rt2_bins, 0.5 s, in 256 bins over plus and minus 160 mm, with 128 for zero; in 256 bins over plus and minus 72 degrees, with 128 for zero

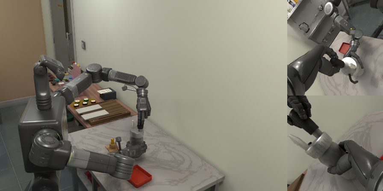R 450 234 102, 23 96 -18, 97 -23 0, 73, tips 15 4 124, 20 92 125, 3 93 125, -13 93 122, -28 92 108. L 469 214 262, 0 1 -100, 7 100 1, 27, tips 14 -26 124, 24 -67 125, 6 -69 125, -10 -40 60, -21 -39 55. Base. Camera 203 -1186 1021, 18 90 -39, 98 -19 2

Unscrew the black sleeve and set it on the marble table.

0 128 128 128 128 128 128 100 128 128 128 128 128 128 128 128 128 128 128 128 128 128 128 127 128 128 127 128 209 222 128 128 128 128 128 128 128 128 128 128 128 127 127 128 126 128 128 128
